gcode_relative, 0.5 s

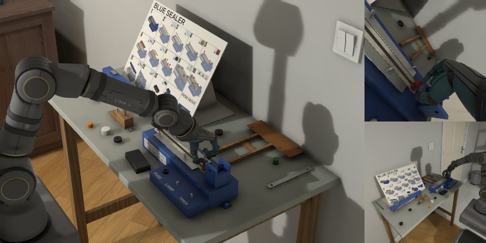R 528 -145 84, 3 -19 -98, 100 2 2, 4, tips 14 26 91, 15 50 92, 6 36 62. Base. Camera -208 -1176 1018, 45 71 -54, 84 -54 0

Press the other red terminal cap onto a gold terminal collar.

G91 G1 X-0.2 Y1.5 Z-6.5 A8.5 B1.5 C0.4 S0.4
M100 (thumb) 0.6 5.8 0.2
M100 (index) 0.3 -5.7 0.2
